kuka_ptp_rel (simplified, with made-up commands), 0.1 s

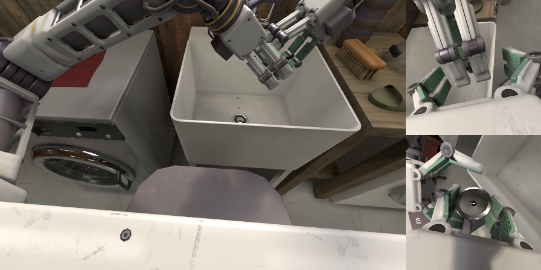R joints 108 61 -90 110 -38 79 -151, 451 -120 482, -25 66 -71, 26 -66 -70, 64. L joints 85 31 -63 121 -97 70 -160, 446 -109 477, 25 -67 -70, -94 -35 0, 112. Torso joints 173. Camera 97 4 697, 56 4 -83, 7 -100 0

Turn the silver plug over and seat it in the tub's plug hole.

R: GRIP(53.3)
L: PTP_REL {A1 0.02, A2 -0.05, A3 -0.03, A4 -0.02, A5 -0.02, A6 0.00, A7 0.04}
